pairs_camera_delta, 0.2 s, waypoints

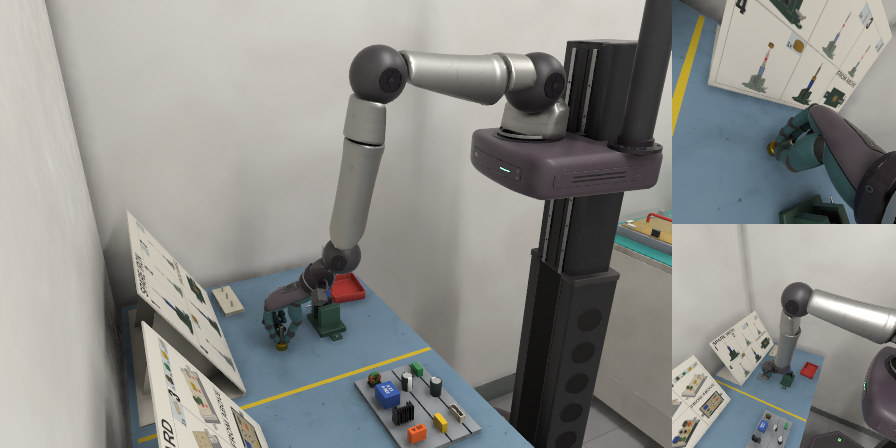R -117 242 1071, -7 90 42, -99 -12 8, 4, tips 15 36 124, 21 56 125, 4 54 125, -13 50 122, -28 52 110. Base. Camera 660, -3 -92 -38

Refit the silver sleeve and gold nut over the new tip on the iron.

position x=-1 y=-1 z=+0 rotation rx=-0.1 ry=-0.1 rz=+0.0 grip=-3 thumb thumb_x=+0 thumb_y=+6 thumb_z=-1 index index_x=-1 index_y=-5 index_z=-1 middle middle_x=+0 middle_y=-3 middle_z=-1 ring ring_x=+0 ring_y=-2 ring_z=+0 little little_x=+0 little_y=-2 little_z=+0 | base forward=+0 left=+0 turn_left=+0.0
